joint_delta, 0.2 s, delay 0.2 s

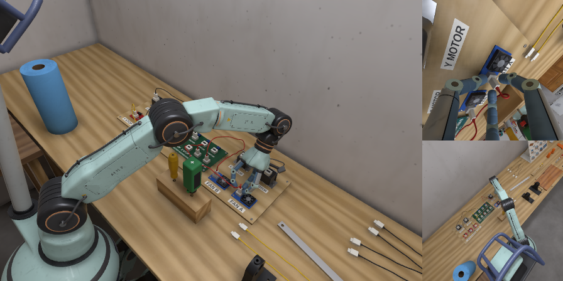R joints 26 42 57 -10 100 154, 426 -274 903, -54 -1 -84, -84 0 54, 27, tips 0 -20 146, 19 10 146, -20 11 146. Torso joints 153. Base. Camera -100 -582 1679, 55 48 -69, 69 -73 4

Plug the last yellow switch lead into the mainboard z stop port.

R498510464500526498499t500499500i499500500m502500500
